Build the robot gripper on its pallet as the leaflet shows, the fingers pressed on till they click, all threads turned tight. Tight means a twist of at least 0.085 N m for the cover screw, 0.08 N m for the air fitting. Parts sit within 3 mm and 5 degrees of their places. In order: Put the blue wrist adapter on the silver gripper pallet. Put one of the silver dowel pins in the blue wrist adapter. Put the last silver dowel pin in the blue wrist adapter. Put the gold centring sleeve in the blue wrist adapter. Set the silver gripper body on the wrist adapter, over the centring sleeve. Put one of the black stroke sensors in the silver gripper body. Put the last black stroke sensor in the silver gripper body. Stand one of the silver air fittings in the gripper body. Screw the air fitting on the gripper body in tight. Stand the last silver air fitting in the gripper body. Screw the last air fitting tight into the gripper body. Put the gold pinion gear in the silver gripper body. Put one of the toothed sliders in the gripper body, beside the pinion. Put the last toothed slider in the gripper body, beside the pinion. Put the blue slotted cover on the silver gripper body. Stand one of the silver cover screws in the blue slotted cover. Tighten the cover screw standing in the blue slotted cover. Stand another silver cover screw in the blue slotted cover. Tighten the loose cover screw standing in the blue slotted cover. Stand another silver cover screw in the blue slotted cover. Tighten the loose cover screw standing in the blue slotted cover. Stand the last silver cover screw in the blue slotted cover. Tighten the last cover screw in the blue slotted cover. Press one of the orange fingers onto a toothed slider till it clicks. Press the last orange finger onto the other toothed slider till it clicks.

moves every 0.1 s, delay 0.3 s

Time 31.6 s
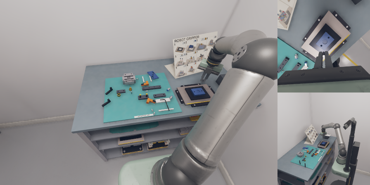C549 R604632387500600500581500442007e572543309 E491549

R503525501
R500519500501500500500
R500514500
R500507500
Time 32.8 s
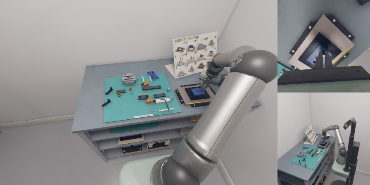C549 R610652388501600500581499441007e577551315 E491549

R500505499
R500505500
R500503500
R500503500
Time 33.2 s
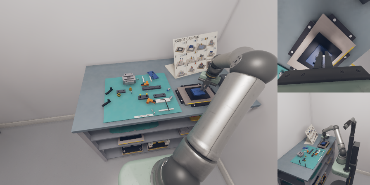C549 R610654388501600500581500441007e578552315 E491549

R500503500
hold
hold
R500502501500500500510
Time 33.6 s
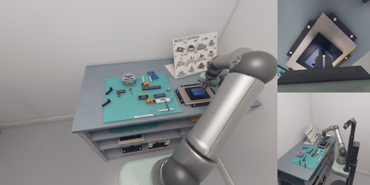C549 R610655388501600500581499441007e578552316 E491549

R500502501500500500507
hold
hold
R501496500
R501487500
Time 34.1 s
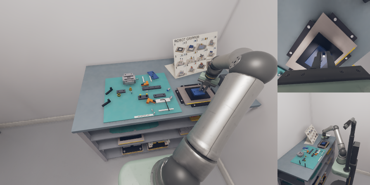C549 R610655388501600500581500441014e578552316 E491549

R493480500
R481479500
R468483500
R458488500
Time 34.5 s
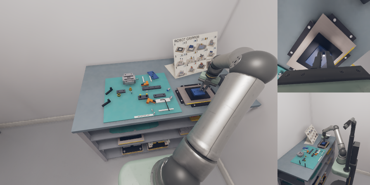C549 R610651388501600500581499441014e576550314 E491549

R452493500500499500508e481486495
R449495500
R449496499
R448497500
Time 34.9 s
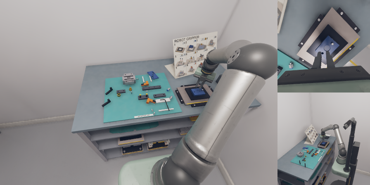C549 R594645388501600500581499441014e568543312 E491549

R449498500499499501500
R448499500
R448500500
R448499500
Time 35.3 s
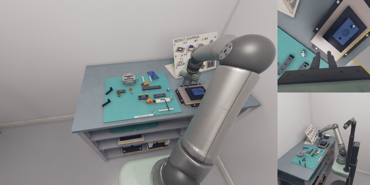C549 R572643388501600500581499442022e558538311 E491549

R449499500
R449500500500499500500e484498503
R448501500
R449501500
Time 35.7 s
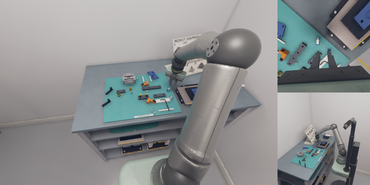C549 R549643388501600500582499442022e548536312 E491549

R448501500
R449501500500499501500
R449502500
R449503500
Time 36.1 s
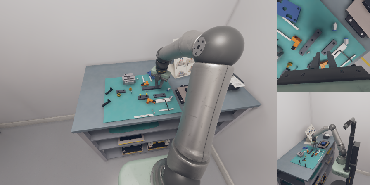C549 R523643388501600500582499443022e540536314 E491549

R452504500
R456505500e484508511
R461507500
R467509501500499500500
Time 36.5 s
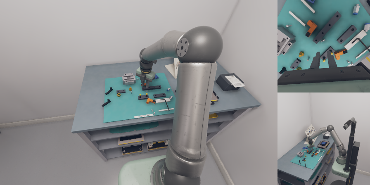C549 R501645388500600500583500444022e531538318 E491549

R476512500
R487516500
R495513500
R499507500
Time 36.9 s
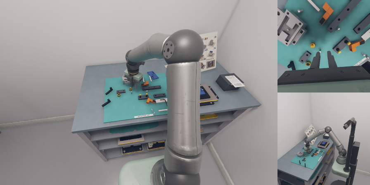C549 R487648388501600499583499444022e525542322 E491549

hold
hold
hold
R501506500
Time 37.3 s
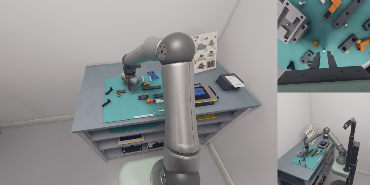C549 R485652388500600499583499444022e524544324 E491549

R501513500500500501500
R500515500
R500513500
R500510499
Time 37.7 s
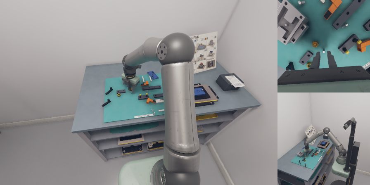C549 R485655388500600500583500444022e524545325 E491549

R500508499
R500504500
hold
R500500500500500500478
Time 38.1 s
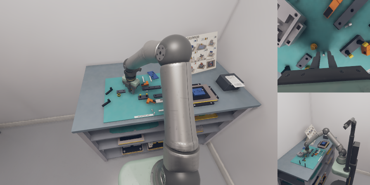C549 R485660388500600500583500444022e523546327 E491549

hold
R500500500
hold
R500499500
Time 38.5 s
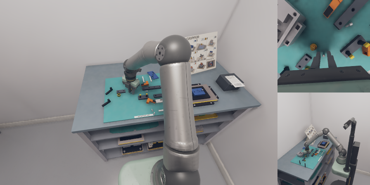C549 R485660388500600499583500444007e523547327 E491549

R500495500
R500489500
R500485500
R500485500
R500491500
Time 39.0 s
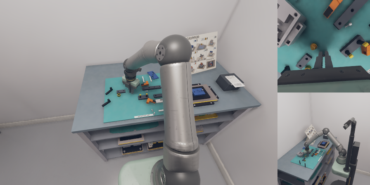C549 R485658388500600500583500444007e524545326 E491549

hold
hold
R506489500
R513478500
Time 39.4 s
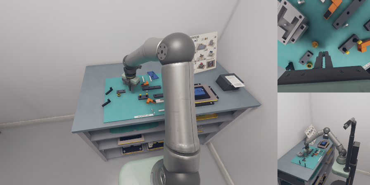C549 R485654388499600499583500444007e524544324 E491549

R525476499
R537482499e521489486
R546487499e523490487
R549490500500501500500e521491488
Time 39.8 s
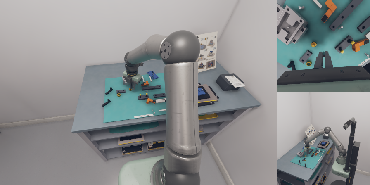C549 R491647388499600500583500444007e527540320 E491549

R550493500e520493489
R551496499e520495490
R551498499
R551498499500501499500
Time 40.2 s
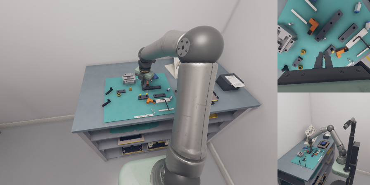C549 R512642388499600500583501444007e537536315 E491549

R551498499
R551499499500501500500
R552500500
R551501500
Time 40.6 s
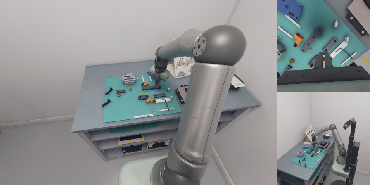C549 R535641387500600500582500443007e545535311 E491549

R551501499
R551502499500501499500e522506499
R551502499
R551503499500501500500
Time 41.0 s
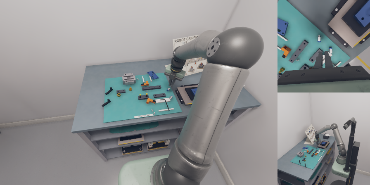C549 R561641387499600500582500442007e553536310 E491549

R547504499
R544505499
R538506500
R532507500500501500500
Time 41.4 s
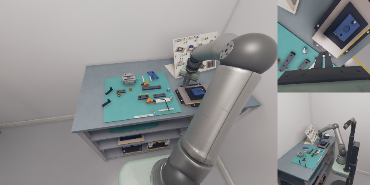C549 R580642387499600500581500441007e563539310 E491549

R524511500
R516514499
R508514500
R502512500
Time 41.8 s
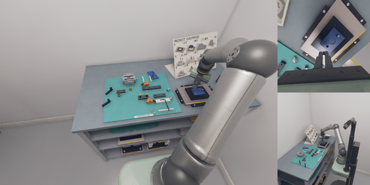C549 R594646386499600500580500441007e569543312 E491549

hold
hold
R500500500
hold
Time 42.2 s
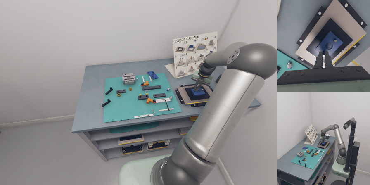C549 R596651386499600500580500441007e571546313 E491549

hold
R500502500
R500504500
R500505499
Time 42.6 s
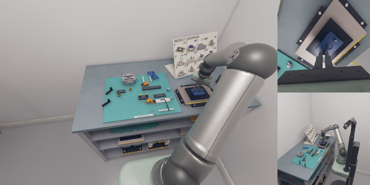C549 R596651386499600500580500441007e571546313 E491549

R500505499
R500504500
R500504501
R500504500
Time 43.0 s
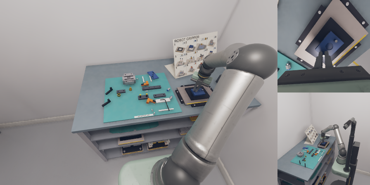C549 R596653386499600500580500441007e571546314 E491549

R500504500
R500504500
R500503500
R500503500
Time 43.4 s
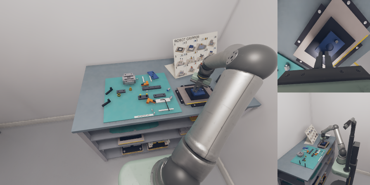C549 R596655386499600500580500441007e572547314 E491549

hold
hold
R500503500500500500510
R500503500500500500507
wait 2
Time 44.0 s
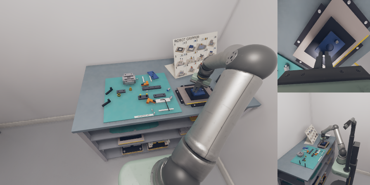C549 R596655386500600500580500441017e572547315 E491549

R500495500
R500486500
R492480500
R477481500500499500500e489488492
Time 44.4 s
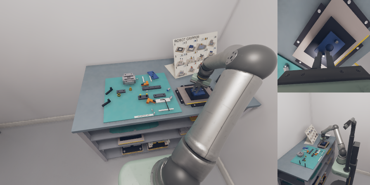C549 R596655386500600500580500441014e571547314 E491549

R462485500500498500500e484486493
R453490498500497500500e479486495
R447494499500497500524e477488496
R446496499500497500500e478490497
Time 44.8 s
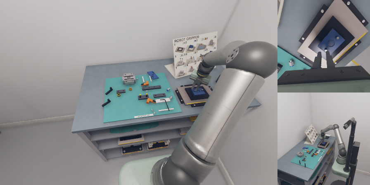C549 R589647386500600500581500441014e567542311 E491549

R446497499500496500500
R446498498500496500500
R445498499500497500500
R445499499500497500500
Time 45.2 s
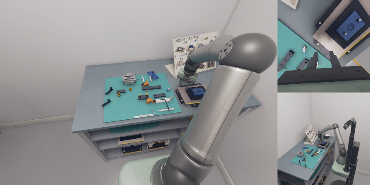C549 R566645386500600500584500445038e556537310 E491549

R445499499500496501500
R446500499500496501500
R446500499500496500500
R446500499500497500500e484501506
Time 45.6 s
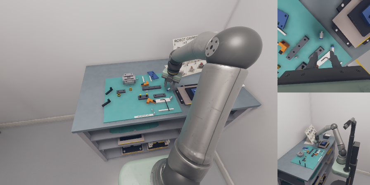C549 R539644385500600500587500451038e547535310 E491549

R445500499500497500500
R446501499500496500500
R445502498500496501500
R446502498500497501500
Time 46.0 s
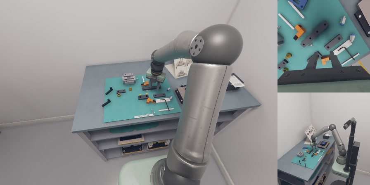C549 R518644385500600500589500455038e539535313 E491549

R446502499500497500500
R445503499500496500500
R448504499500496500500
R452505499500497500500e480512513
